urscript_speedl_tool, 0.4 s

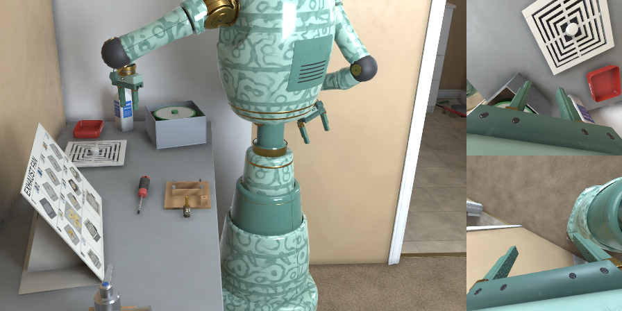R 347 780 1944, 34 94 -9, -73 21 -65, 110. L -369 633 1828, 1 100 1, -84 0 55, 50. Base. Camera 1579, 1 41 91, 100 -2 0

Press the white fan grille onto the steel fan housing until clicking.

speedl(in_tool([0.000, 0.000, 0.000, 0.00, 0.00, 0.00]), a=5) # right
rq_move(0) # right
speedl(in_tool([0.211, 0.088, 0.026, -0.01, 0.00, 0.19]), a=5) # left
rq_move(139) # left
set_base([0.000, 0.000, 0.000])
